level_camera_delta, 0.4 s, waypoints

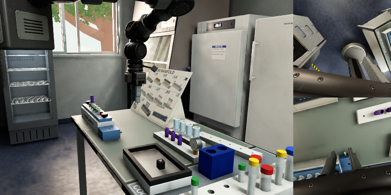R -47 205 986, 0 100 0, 47 0 -88, 31. L -721 -90 1264, 0 100 0, 96 0 -29, 110. Base. Camera 362, 0 20 98, 100 0 0

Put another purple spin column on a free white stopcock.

R598515427500498499501 L500500500 B500500500
